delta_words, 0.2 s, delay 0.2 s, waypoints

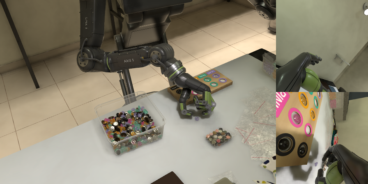R 132 582 585, -4 72 -69, 100 0 -6, 12, tips 17 28 106, 18 66 107, 6 43 74, -10 40 66, -21 39 60. L 293 212 619, -79 11 -60, -57 22 79, 96, tips 15 12 123, 21 -106 124, 4 -106 125, -13 -107 122, -28 -104 102. Camera 602, -5 62 78, 100 9 0

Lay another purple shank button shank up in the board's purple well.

R down 8 away 1 ccw 6 tipleft 1 open 1t500500500i500500500m500500500r500500500l500500500 L right 0 tipaway 0
